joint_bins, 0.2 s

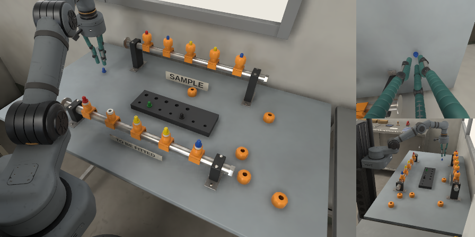R joints -31 6 53 42 -29 96 -40, 657 301 66, 7 4 -100, -59 81 -1, 23. Torso joints 676. Base. Camera -2 -379 600, 64 30 -71, 43 -90 1

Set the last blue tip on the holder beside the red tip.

125 131 125 139 133 117 132 45 128 128 128 128
